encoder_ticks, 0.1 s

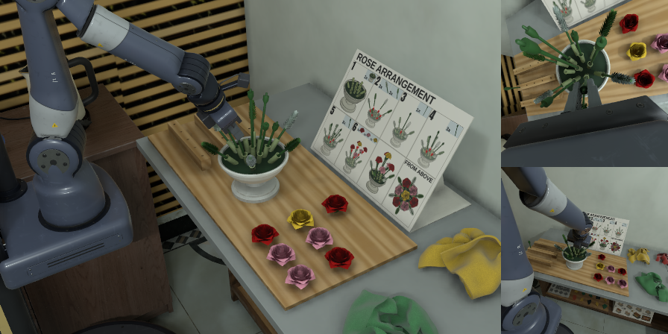R joints 22 13 114 33 35 -46, 446 -80 1041, 47 15 -87, 3 -99 -15, 13. Torso joints 543. Base. Camera -77 -1223 1841, 35 73 -58, 88 -47 -6
2296,2193,3342,2423,2441,1528,13,543,0,0,2048

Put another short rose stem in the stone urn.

2287,2219,3348,2448,2410,1506,0,543,0,0,2048
